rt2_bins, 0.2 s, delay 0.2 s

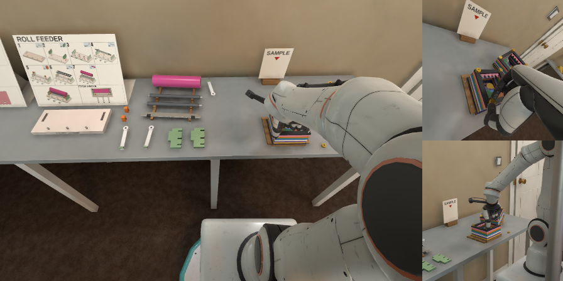R 490 -109 868, 0 -1 -100, 71 -70 1, 2, tips 25 49 154, 26 82 155, 9 64 89, -14 61 79, -31 60 72. Base. Head 0 54. Camera 14 156 1473, 58 0 -81, 0 -100 0

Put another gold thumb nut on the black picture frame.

0 128 127 126 128 128 128 255 128 128 128 128 128 128 128 128 128 128 128 128 128 128 128 128 128 128 128 128
